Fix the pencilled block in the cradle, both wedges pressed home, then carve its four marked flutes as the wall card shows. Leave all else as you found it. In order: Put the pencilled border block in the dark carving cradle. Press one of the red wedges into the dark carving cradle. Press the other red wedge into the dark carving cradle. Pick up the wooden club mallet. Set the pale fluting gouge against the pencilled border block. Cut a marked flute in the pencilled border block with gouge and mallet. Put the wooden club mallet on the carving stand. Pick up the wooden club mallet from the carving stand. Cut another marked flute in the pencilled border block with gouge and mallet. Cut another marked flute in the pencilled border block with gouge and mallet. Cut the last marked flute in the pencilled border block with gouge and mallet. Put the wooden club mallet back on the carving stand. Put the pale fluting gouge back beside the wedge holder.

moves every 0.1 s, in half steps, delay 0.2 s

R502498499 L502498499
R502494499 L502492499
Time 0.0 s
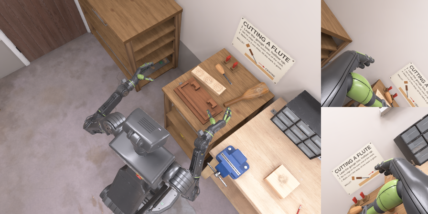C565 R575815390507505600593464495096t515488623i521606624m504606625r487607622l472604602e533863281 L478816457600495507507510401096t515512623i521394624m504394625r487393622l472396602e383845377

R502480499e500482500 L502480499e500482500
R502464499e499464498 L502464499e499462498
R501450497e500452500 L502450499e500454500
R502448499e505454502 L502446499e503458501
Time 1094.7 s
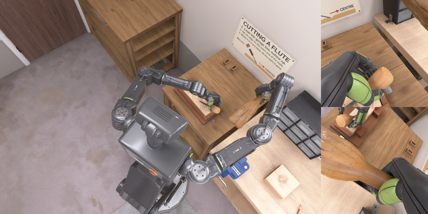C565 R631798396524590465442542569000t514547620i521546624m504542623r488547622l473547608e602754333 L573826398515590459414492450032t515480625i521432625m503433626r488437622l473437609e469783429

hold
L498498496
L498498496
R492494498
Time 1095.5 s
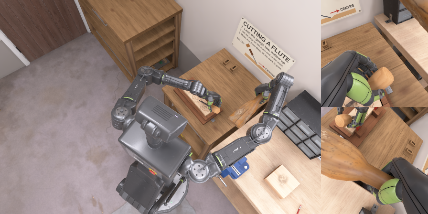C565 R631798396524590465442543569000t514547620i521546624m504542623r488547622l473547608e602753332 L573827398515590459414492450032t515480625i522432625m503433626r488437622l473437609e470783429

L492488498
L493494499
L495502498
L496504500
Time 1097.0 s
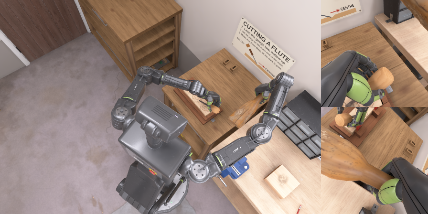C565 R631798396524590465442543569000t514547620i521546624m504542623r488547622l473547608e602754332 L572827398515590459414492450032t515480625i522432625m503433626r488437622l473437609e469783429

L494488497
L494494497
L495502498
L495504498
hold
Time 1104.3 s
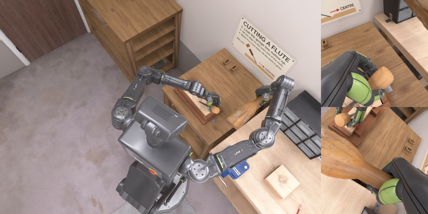C565 R631799394523591465445541572000t514548620i521546624m504542623r488547622l473547608e605754327 L572827398516590459414492450032t516480624i522432625m504433626r488438622l473437609e469783429

L498496496
L498496496
hold
hold
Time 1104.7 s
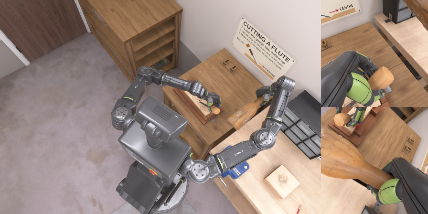C565 R632799393523591466445541573000t514548620i521546624m504542623r488547622l473547608e605754327 L572827397515590459414492450032t516480624i522432625m504433626r488438622l473437609e470783429

hold
L496496497
Lt502461486r500504499
L496492500
L497490504
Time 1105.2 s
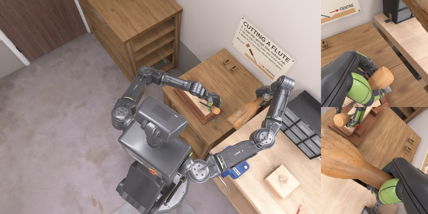C565 R632799393523591466445541572000t514548620i521546624m504542623r488547622l473547608e605754327 L572827397515590459414492450032t516480624i522432625m504433626r488438622l473437609e470783429

L497496504
L496502502
hold
hold
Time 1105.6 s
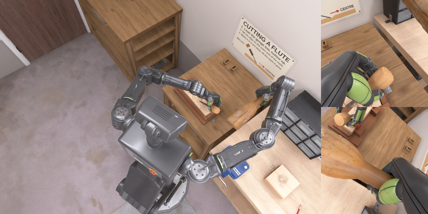C565 R632799393523591466445541572000t514548620i521546624m504542623r488547622l473547608e605754327 L572826398516590459414492450032t515480624i522432625m504433626r487437622l473437609e470783429

L496498497
hold
L496496497m500509496r501506498
L495490498
L494488497
L495494498
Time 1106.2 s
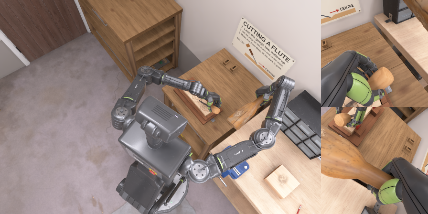C565 R632799393523591466445541572000t514548620i521546624m504542623r488547622l473547608e605754327 L572827398515590459414492450032t515480624i522432625m504433626r487437622l473437609e470783429

L495502498
L496504500
hold
hold
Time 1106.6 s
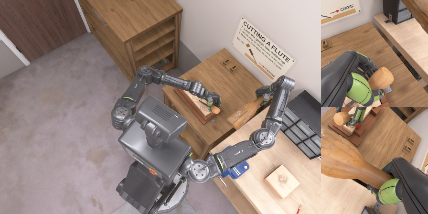C565 R632799393523591466445541572000t514548620i521546624m504542623r488547622l473547608e605754327 L572826397516590459414492450032t515480624i522432625m504433626r488437622l473437609e469783430

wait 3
L496498502
hold
hold
L496496500
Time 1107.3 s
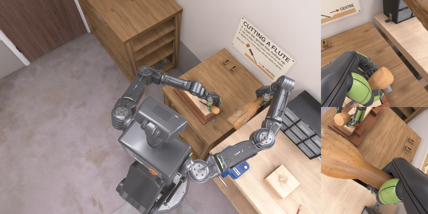C565 R632799393523591466445541572000t514548620i521546624m504542623r488547622l473547608e605754327 L572827398515590459414492450032t515480624i522432625m504433626r488437622l473437609e469783429

hold
R488498504499502503500
R465526541507516501500 L496498497
R438556583515530499500
R422572604519536497500
R435556585517530498500
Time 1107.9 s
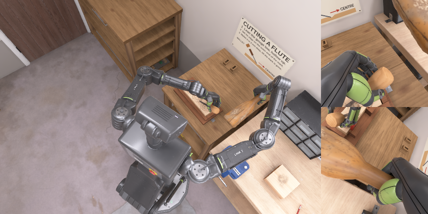C565 R628803399522592468451538578000t514548620i521546624m504542623r488547622l473547608e605756327 L572827398515590459414492450032t515480624i522432625m504433626r488437622l473437609e469783430

R508476477494494506500e503488496
R576400380474462512500i496471480e510448476 L504490486t512460486i498520492m501508497
R579402380478466510500t513535477i496469478e508452477
R531454440490484510500t513534477
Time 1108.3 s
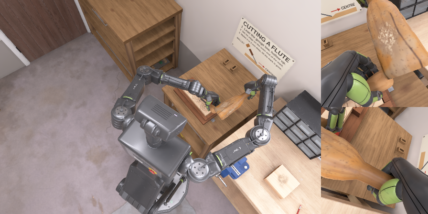C565 R624807405522593469454538581000t514548620i521545624m504542623r488547622l473547608e603760331 L571827399516590459414492450032t511481624i522435625m504434625r488436622l473437609e469783430

hold
hold
R490492503 Lt503461486i499523492m500507498r500503499
hold
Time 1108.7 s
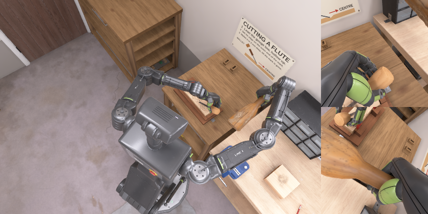C565 R632799393523591466444541572000t514548620i521545624m504542623r488547622l473547608e604754327 L572827397515590459414492450032t517480624i521432625m504434625r488439622l473437609e469783429

hold
R495494491497500504500
L498496496
L498496496
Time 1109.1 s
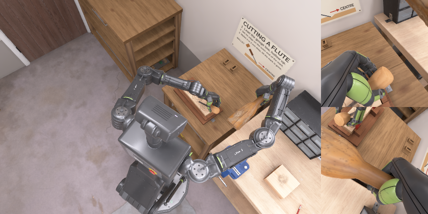C565 R632798393523591466444541572000t514548620i521545624m504542623r488547622l473547608e605754327 L572827398516590459414492450032t516480624i521432625m504434625r488438622l473437609e469783429

hold
Lt502461486r501504498
hold
hold
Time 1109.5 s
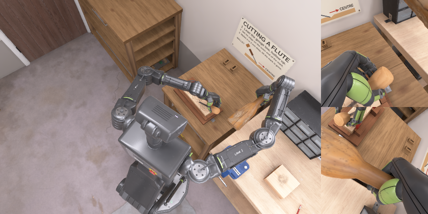C565 R632798393524591466444541572000t514548620i521545624m504542623r488547622l473547608e605754327 L572827397516590459414492450032t516480624i521432625m504434625r488438622l473437609e470783429

L498492501
L500488504
L500494504
L499502503
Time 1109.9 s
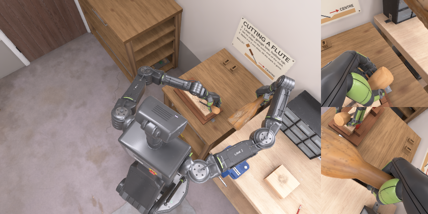C565 R632798393524591466444541572000t514548620i521545624m504542623r488547622l473547608e605754327 L572826398516590459414492450032t515480624i521432625m504433625r488438622l473437609e470783429

L497504499
hold
hold
hold
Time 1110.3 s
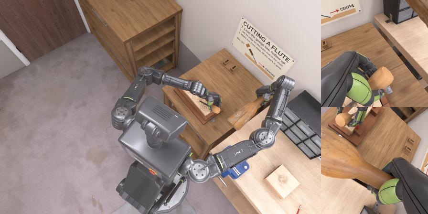C565 R632798393524591466444541572000t514548620i521545624m504542623r488547622l473547608e605754327 L573827398515590459414492450032t515480624i521432625m504433625r488438622l473437609e470783429

L496496500
Lt502462486m501508497
L496492500
L495488498
L496494497
L496502497
L496504497
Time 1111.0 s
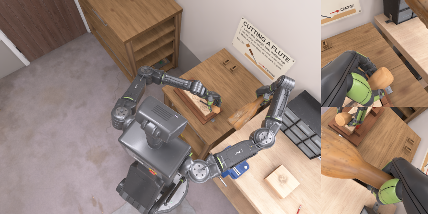C565 R632798393524591466444541572000t514548620i521545624m504542623r488547622l473547608e605754327 L573826398516590459414492450032t515480624i521432625m505433625r488437622l473437609e470783429

hold
hold
hold
hold
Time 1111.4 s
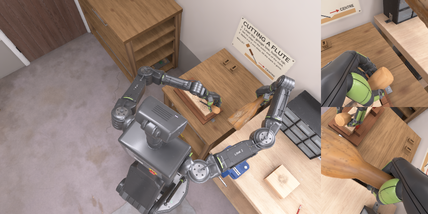C565 R632798393524591466444541572000t514548620i521545624m504542623r488547622l473547608e605754327 L573827398516590459414492450032t515480624i521432625m505433625r488437622l473437609e470783429

hold
L495498503
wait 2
L496496500
hold
R493494499
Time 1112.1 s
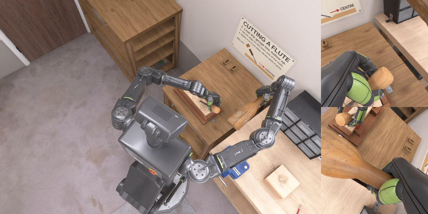C565 R632798393524591466444541572000t514548620i521545624m504542623r488547622l473547608e605754327 L572827398516590459414492450032t515480624i521432625m505433625r488437622l473437609e470783429

R477518533505510502500
R453554582518524499500 L496498497
R432574609521534498500
R424572607521536498500 L497500499
